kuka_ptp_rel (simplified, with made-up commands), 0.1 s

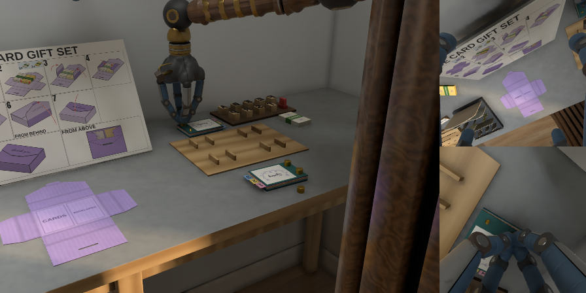R joints 17 76 -93 57 -101 80 -129, 840 -88 43, 0 0 -100, 99 -15 0, 0, tips 0 -9 179, 10 0 180, 0 9 180, -10 0 180. L joints -41 102 82 84 -98 -97 64, 773 241 406, 4 -2 -100, 32 -95 3, 195, tips 0 110 179, 110 0 179, 0 -110 179, -110 0 179. Torso joints 366. Camera -255 396 470, 80 -44 -40, -48 -87 0

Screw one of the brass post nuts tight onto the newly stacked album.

R: PTP_REL {A1 -0.03, A2 -1.87, A3 3.25, A4 -0.07, A5 -3.27, A6 1.74, A7 9.70}
L: PTP_REL {A1 -0.02, A2 -0.15, A3 0.11, A4 0.13, A5 0.12, A6 0.14, A7 -0.06}
SET_torso({t1 2.3})
